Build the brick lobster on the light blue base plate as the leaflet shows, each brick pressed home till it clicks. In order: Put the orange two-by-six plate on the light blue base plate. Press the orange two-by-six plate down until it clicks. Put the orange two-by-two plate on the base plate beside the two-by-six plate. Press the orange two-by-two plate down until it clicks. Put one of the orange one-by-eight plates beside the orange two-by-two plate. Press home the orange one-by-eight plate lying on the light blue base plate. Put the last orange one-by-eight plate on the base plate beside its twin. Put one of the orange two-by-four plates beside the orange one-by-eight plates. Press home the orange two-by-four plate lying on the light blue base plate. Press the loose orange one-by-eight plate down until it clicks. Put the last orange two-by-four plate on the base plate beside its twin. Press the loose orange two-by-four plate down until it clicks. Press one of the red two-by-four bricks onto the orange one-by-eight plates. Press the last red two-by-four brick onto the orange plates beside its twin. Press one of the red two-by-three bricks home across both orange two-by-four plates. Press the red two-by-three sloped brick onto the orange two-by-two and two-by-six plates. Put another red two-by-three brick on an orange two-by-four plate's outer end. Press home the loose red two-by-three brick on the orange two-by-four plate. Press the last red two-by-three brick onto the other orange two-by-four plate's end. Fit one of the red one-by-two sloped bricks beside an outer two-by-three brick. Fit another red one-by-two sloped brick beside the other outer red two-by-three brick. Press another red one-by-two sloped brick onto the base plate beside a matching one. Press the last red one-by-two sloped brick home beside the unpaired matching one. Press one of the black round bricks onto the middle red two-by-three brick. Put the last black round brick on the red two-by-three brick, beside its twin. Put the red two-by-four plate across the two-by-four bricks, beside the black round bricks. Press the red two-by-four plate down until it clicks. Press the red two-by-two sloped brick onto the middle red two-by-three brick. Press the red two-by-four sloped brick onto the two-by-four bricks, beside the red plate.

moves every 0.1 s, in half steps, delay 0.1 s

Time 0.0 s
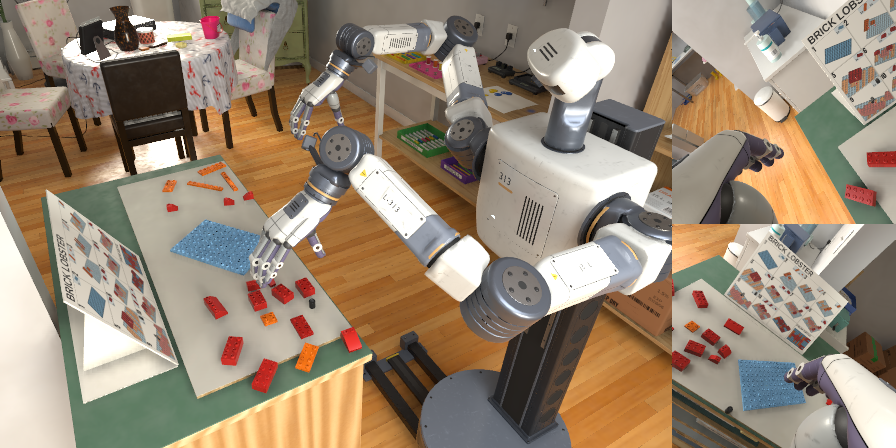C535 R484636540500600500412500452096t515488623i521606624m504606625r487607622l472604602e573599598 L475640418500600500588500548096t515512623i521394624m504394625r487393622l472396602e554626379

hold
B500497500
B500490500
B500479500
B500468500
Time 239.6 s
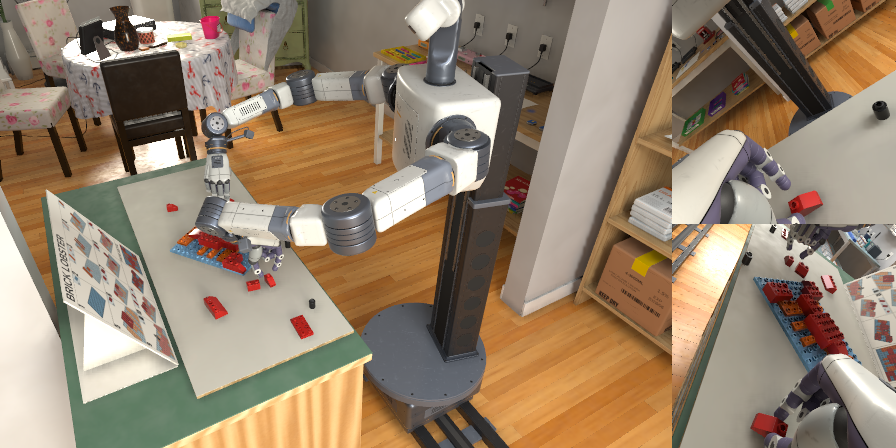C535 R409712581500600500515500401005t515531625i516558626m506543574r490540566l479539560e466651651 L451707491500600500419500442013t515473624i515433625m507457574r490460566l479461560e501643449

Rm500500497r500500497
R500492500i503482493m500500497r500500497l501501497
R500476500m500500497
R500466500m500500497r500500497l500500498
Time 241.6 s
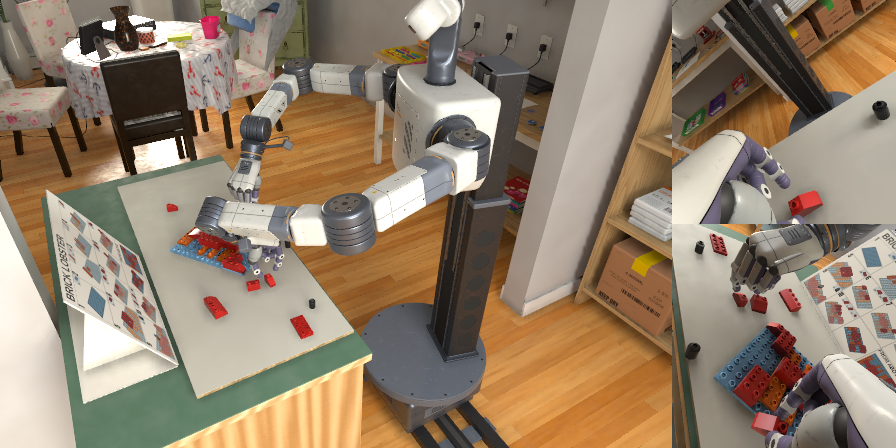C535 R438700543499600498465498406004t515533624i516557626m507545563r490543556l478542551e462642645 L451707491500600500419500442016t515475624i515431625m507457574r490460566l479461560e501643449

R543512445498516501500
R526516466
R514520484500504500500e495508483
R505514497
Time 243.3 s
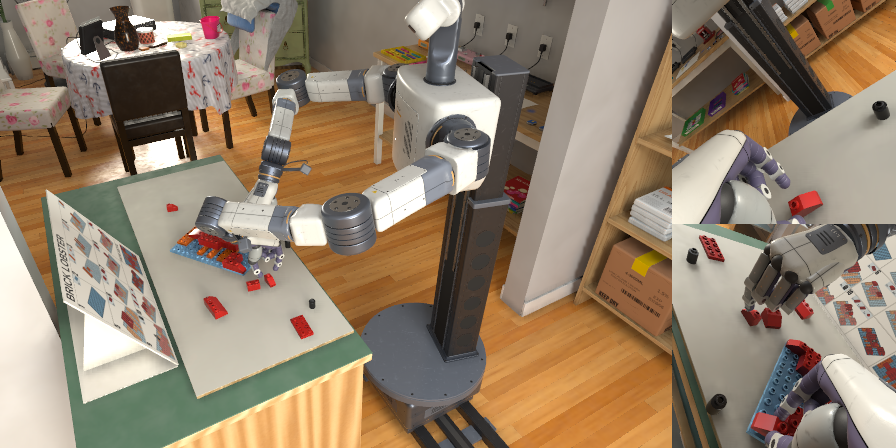C535 R445708533500600497458497410004t515533624i516558626m507545563r490543556l478542551e460647638 L451707491500600500419500442016t515475624i515431625m507457574r490460566l479461560e501642449

R498504501
R500504500
R500506500
R500506500
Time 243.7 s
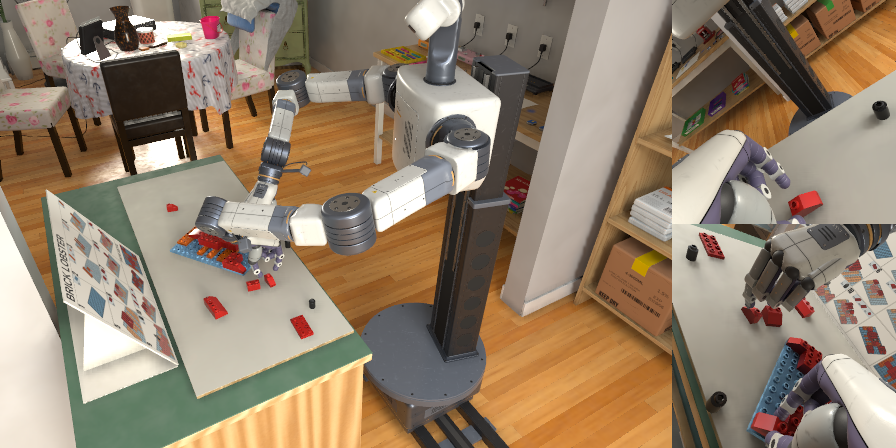C535 R445709533500600497458497410004t515533624i516558626m507545563r490543556l478542551e460648638 L451707491500600500419500442016t515475624i515431625m507457574r490460566l479461560e501642449

hold
hold
hold
R500506500
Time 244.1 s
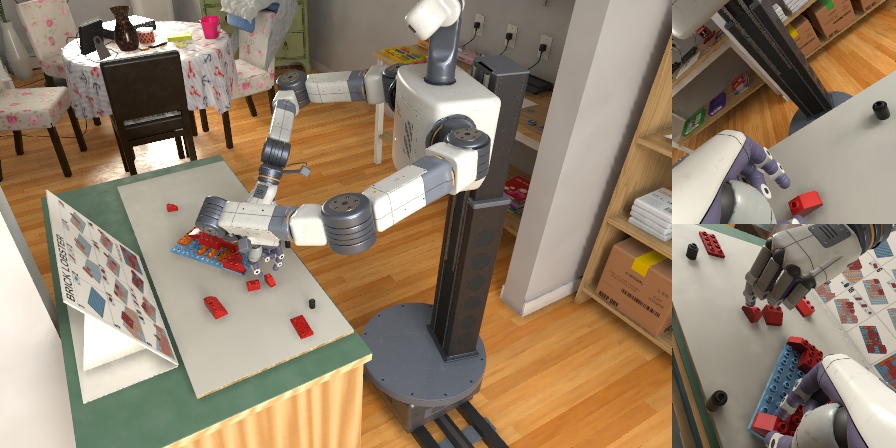C535 R445710533500600497457497410004t515533624i516557626m507545563r490543556l478542551e460648638 L451707491500600500419500442016t515475624i515431625m507457574r490460566l479461560e501642449

R500512500
R500516500
R500516500
R500514500
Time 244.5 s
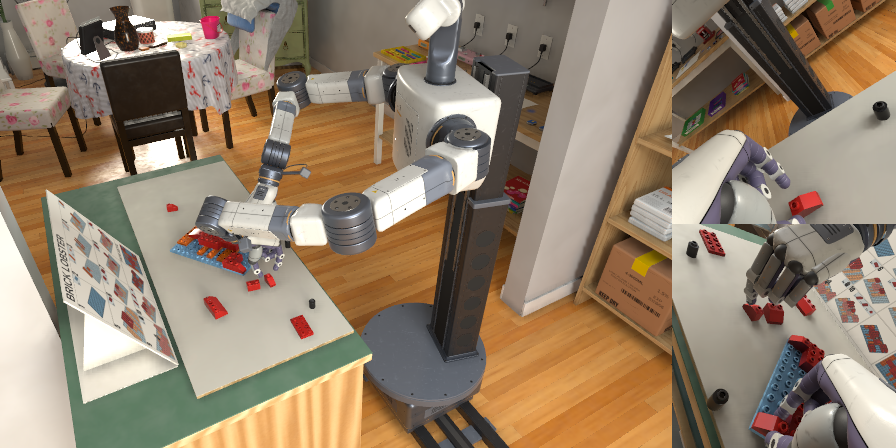C535 R445711533500600496457497410003t515533624i516557626m507545563r490543556l478542551e461649638 L451707491500600500419500442016t515475624i515431625m507457574r490460566l479461560e501642449

hold
hold
R501508502t502510497i502491497 L501508502t500497499i500503499
R501502502t500501500i500500501 L501514504t501491498i501508498m500500499r500500499l500500498
R501500502t500498500i500502500 L501518502t500497500i500503500m499500500r499500500l500500499
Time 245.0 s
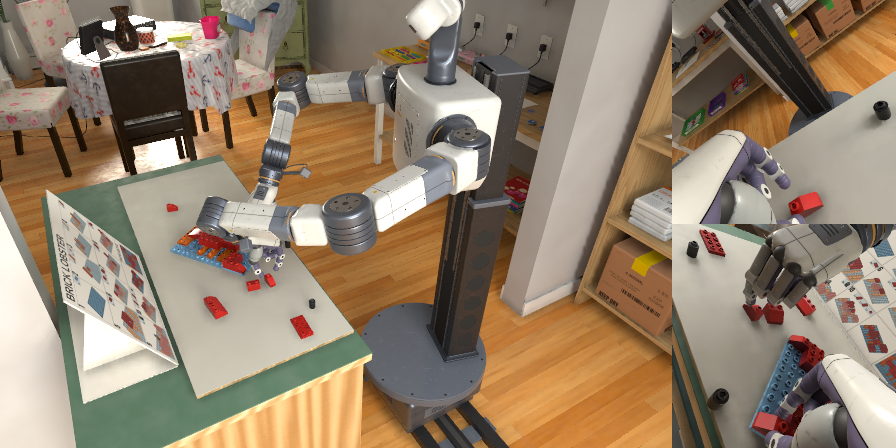C535 R445711533500600496457497410004t515533624i516558626m507545563r490543556l478542551e461649639 L452708491500600500419500442013t515473624i516433625m507457574r490460566l479461560e501643449

R500496500t500495500i499503499 L500520500t501493499i501506499m500500499r500500498l500500499
R500480500t500493500i499507499m500500502r500499502l500499501 L500516500t501487497i501512497m500500497r500500497l501500497
R495460505t500495500i499507499m500498504r500497503l501497503 L500512500t500499500i500501500m500500501r500500501l500500501
R477444529502500499500t500499500i500504500m500499507r500499505l500498505 L502506499500498500500t499507502i498493502l500500502
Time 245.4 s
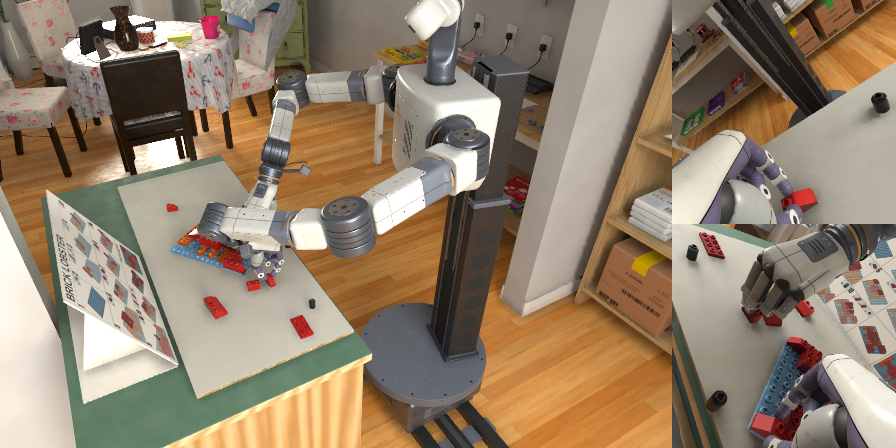C535 R445708533500600497458497410013t515527624i515564626m507545564r490542557l478541552e461648639 L451711491500600500419500442001t516465623i516442623m506457571r490460563l479461557e501645450

R457438555m500500504r500499504l500499503e511448547 L502506499t499508502i498492502r500500502l500500502
R441444572502502499500m500500502l500500502
R436454577504502501500m500500502r500500502l501500502 Lt500501500i500499500
R442464569r500500502
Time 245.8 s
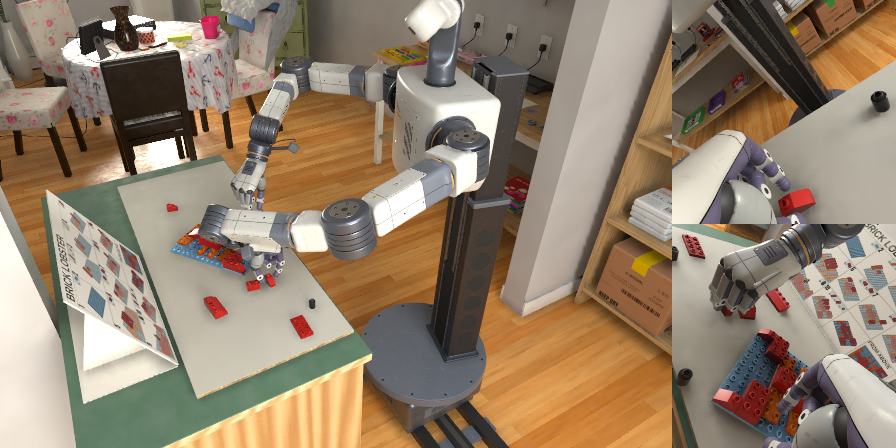C535 R435696546500600498457498410013t515527624i515567626m507543569r490541561l478539556e463639647 L452712491500600500419500441013t515473625i515434626m506457574r490460566l479461559e501646450

R455470556m499500502r500500502l500500502
R471474537m499500502r500500502l500500502 Lt500499500
R483478521502502499500m500500502r500500502
R492486508m500500502r500500502l500500502
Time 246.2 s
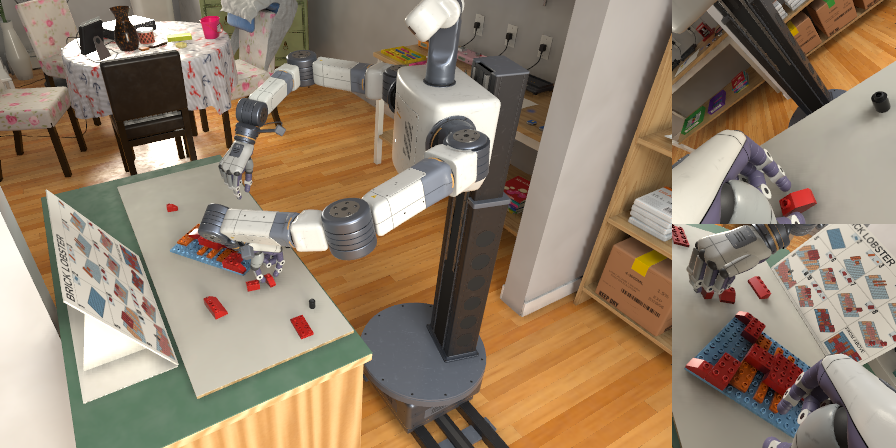C535 R427690556500600499457499410013t515527624i515567626m506543572r490541564l478539558e467636655 L452712491500600500419500441011t515472625i515435625m506457574r490460566l479461559e501646450

Rm500501502
hold
hold
Lt500494500i500505500
hold
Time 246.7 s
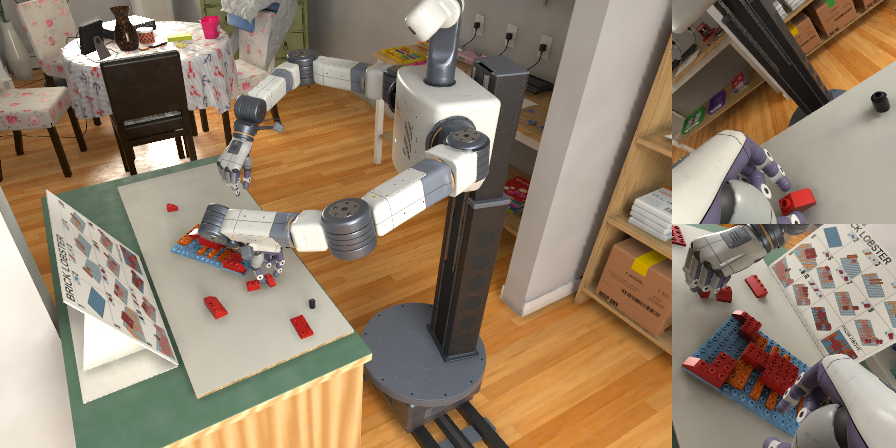C535 R427689557500600500456500410013t515527624i515567626m506544574r490541566l478539560e467636655 L452712491500600500419500441011t515471625i515435625m506457574r490460566l479461559e501646450

Lt500494500i500505500
Lt500495500i501505500
Lt501494498i501506498
Lt501487495i502513495m500500497r500500497l500500498
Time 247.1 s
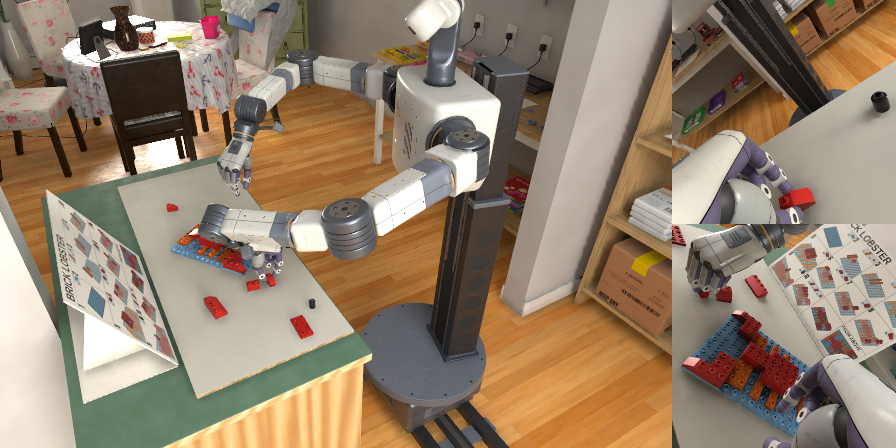C535 R427689557500600500456500410013t515527624i515567626m506544574r490541566l478539560e467636655 L452712491500600500419500441004t515467625i516439626m506457574r490460566l479461559e501646450

Lt502481493i503518493l501500497
Li503517494m500500497r500500497
L500490500t502481493m500500497r500500497l501499497
L500474500m500500497r500500497
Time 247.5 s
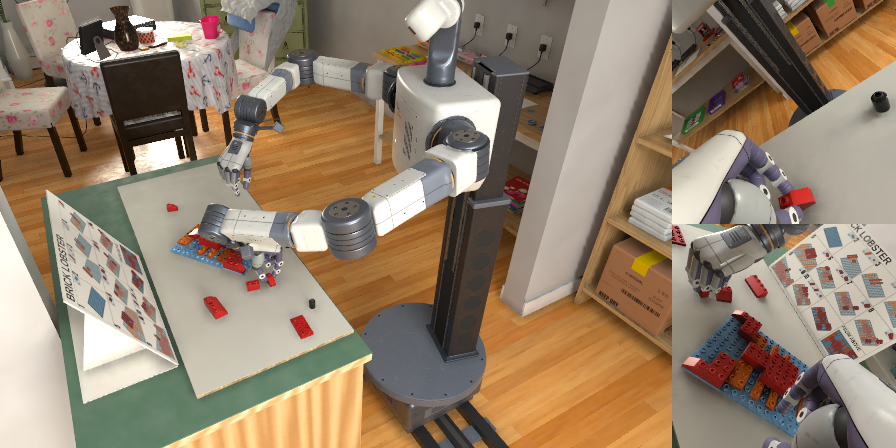C535 R427689557500600500456500410013t515527624i515567626m506544574r490541566l478539560e467636655 L452712491500600500419500441002t515465624i516440625m506456571r490460562l479461556e501646450

L500464500m500500497r500500497l500500498e501478496
L501466502i503518493m500500497r500499497l500500498e498480499
L501478502e499486498
L500490500m500500497r500499498l500499498
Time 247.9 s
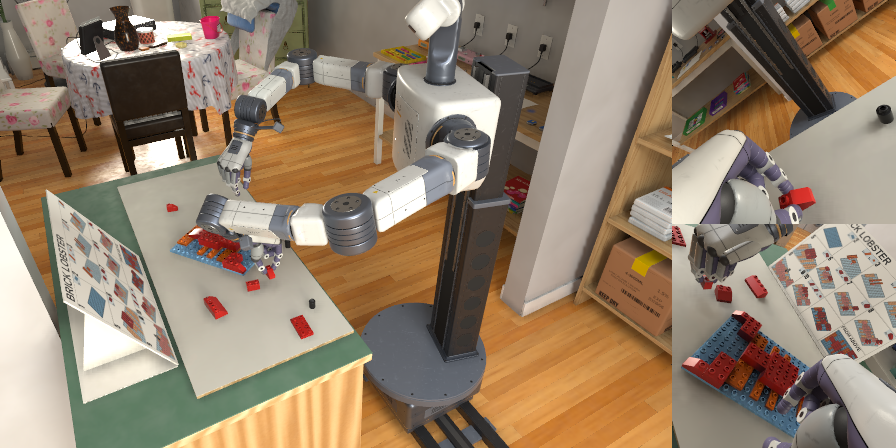C535 R427689557500600500456500410013t515527624i515567626m506544574r490541566l478539560e467635655 L452705491500600500419500441002t515465624i516440625m506456567r490460559l479460553e501642449

hold
Lm500500497r500499499
L500500500
L493494506501494498500m500499498r499499499l500499499
